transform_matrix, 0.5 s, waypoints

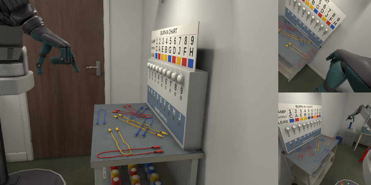R 385 -641 379, 0 0 -100, 100 0 0, 65, tips 15 -10 122, 16 103 119, 6 37 89, -9 32 84, -20 34 77. Base. Camera 461 -1345 469, 26 94 -23, 97 -26 2
matrix: 0.000 1.000 0.002 0.385 1.000 0.000 0.002 -0.641 0.002 0.002 -1.000 0.379; gripper: 0.065; thumb: 0.015 -0.010 0.122; index: 0.016 0.103 0.119; middle: 0.006 0.037 0.089; ring: -0.009 0.032 0.084; little: -0.020 0.034 0.077
base: 0.000 0.000 0.000

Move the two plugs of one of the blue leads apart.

matrix: 0.000 1.000 0.002 0.406 1.000 0.000 0.002 -0.617 0.002 0.002 -1.000 0.360; gripper: 0.051; thumb: 0.015 0.001 0.122; index: 0.016 0.094 0.122; middle: 0.006 0.036 0.087; ring: -0.009 0.032 0.078; little: -0.018 0.032 0.071
